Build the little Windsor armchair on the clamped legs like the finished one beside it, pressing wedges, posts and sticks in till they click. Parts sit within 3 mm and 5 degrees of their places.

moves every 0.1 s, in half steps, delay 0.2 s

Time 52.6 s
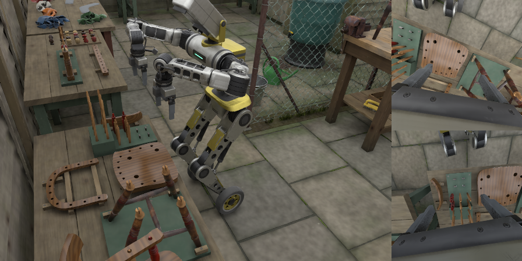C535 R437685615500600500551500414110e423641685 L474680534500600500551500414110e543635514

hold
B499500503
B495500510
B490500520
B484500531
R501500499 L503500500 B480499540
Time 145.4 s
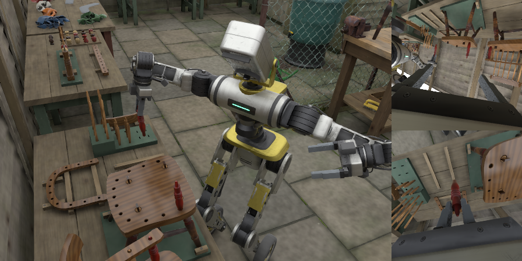C535 R454670511485599494537500407021e442647572 L590655429408534521478500402110e671678468

R547502403e503446411
R534518427e506468433
R523530453
R511528477
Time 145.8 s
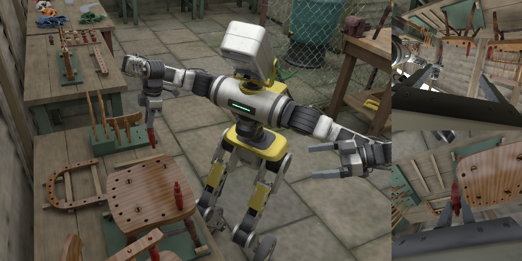C535 R464669489485599495537501407021e441637551 L591655429408534521478500402110e671678468

R504520493
R501512499
R500508500
hold
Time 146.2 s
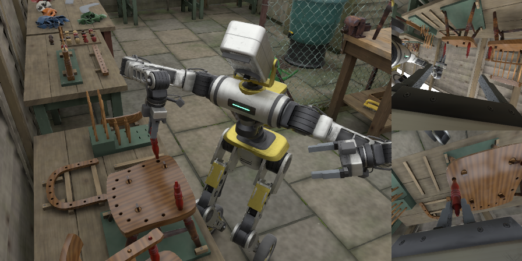C535 R467675484485599494537500407021e441638549 L590655429408534521478500402110e671678468

hold
hold
R500508503
R500518506
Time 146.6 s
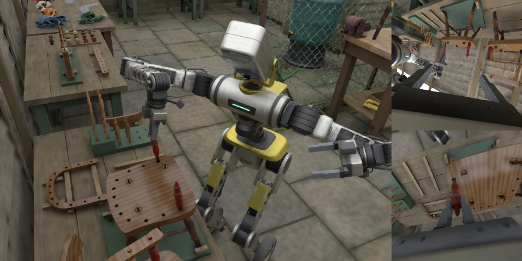C535 R467675484486599494537500407021e441638549 L591655429408534521478500402110e671678468

R501524504
R503526503
R503526503
R501526501
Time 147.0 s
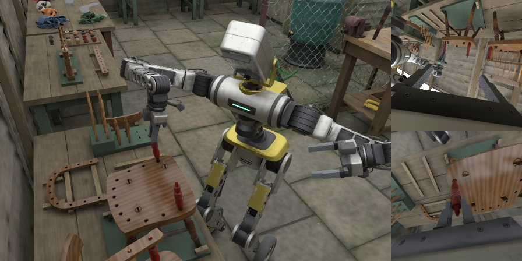C535 R467680485486599494537500407021e440641550 L591655429408534521478500402110e671678468

R503524500
R504526501
R503530503
hold
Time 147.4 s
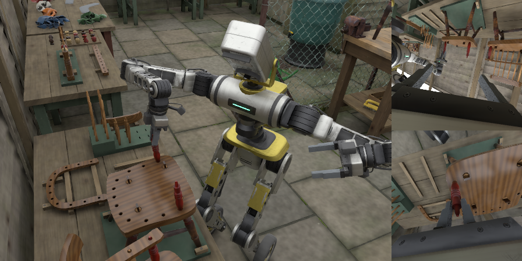C535 R467683485484598493537499407022e440642550 L591655429408534521478500402110e671678468

R500512503
R499494501
R499490501
hold
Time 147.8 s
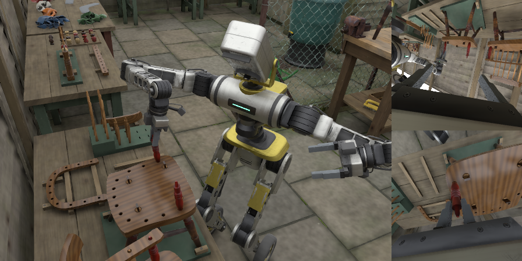C535 R467683485486599494537499407022e440642550 L590655429408534521478500402110e671678468

hold
hold
R500500500
hold
hold
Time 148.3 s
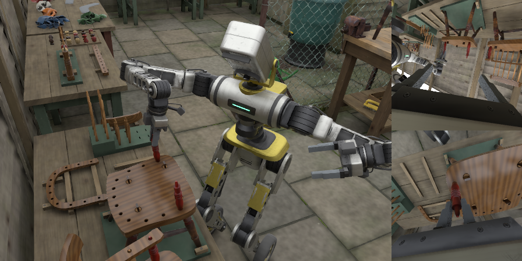C535 R467683485486599494537500407022e440642550 L590655429408534521478500402110e671678468

hold
R500500500
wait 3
R500500500500500500518
hold
hold
